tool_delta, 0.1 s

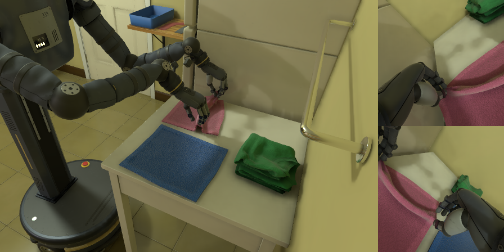R 50 563 773, 12 99 -3, 97 -13 -21, 15, tips 15 32 124, 21 62 125, 4 63 125, -13 63 121, -28 65 109. L 138 566 956, 11 99 -3, -94 12 32, 0, tips 16 -42 123, 21 -57 125, 4 -56 125, -13 -51 121, -28 -54 110. Base. Camera 1422, 2 61 79, 100 -4 0

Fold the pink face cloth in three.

R499508506505500501509t500494500i500506500m500505500r500505500l500506500 L502492511495501501500t501489496i499508497m500503499r500500500l500500500
